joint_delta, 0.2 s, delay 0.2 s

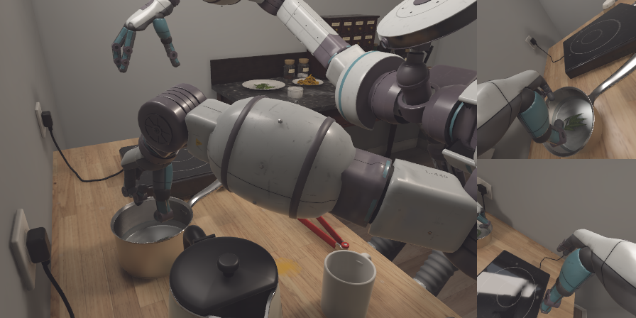R joints 14 128 37 99 107 -62 33, 742 -368 322, 0 0 -100, 100 0 0, 119, tips 21 -14 152, 30 130 154, 6 130 155. L joints 128 33 -81 84 100 -63 -22, 853 10 107, 10 1 -99, -34 94 -3, 33, tips 23 -21 138, 23 -95 140, 9 -54 93. Torso joints 317. Camera 938 610 489, -38 -82 -43, -90 43 -1

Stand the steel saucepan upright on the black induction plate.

R501499500500500500500500 L467562541608540589557501t500499499i501500500m500500500
